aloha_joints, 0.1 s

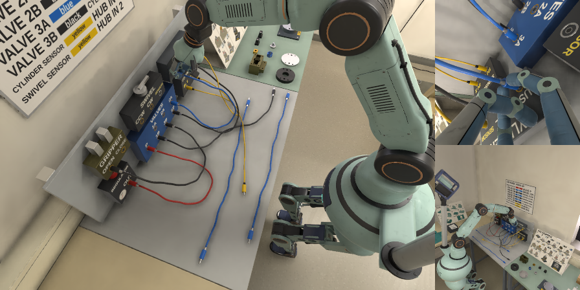R joints 13 28 74 10 47 -21, 639 -118 204, 38 1 -93, 93 6 38, 18, tips 0 28 101, 11 1 142, -11 -1 142. Torso joints 216. Base. Camera 312 435 787, 17 -49 -86, -94 -34 1
[0.221, 0.489, 1.295, 0.178, 0.818, -0.365, 0.12, 0.000, 0.028, 0.101, 0.011, 0.001, 0.142, -0.011, -0.001, 0.142, 0.216, 0.000, 0.000, 0.000]

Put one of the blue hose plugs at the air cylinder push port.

[0.226, 0.465, 1.348, 0.209, 0.759, -0.394, 0.10, 0.000, 0.028, 0.101, -0.009, 0.001, 0.132, 0.009, -0.001, 0.131, 0.216, 0.000, 0.000, 0.000]
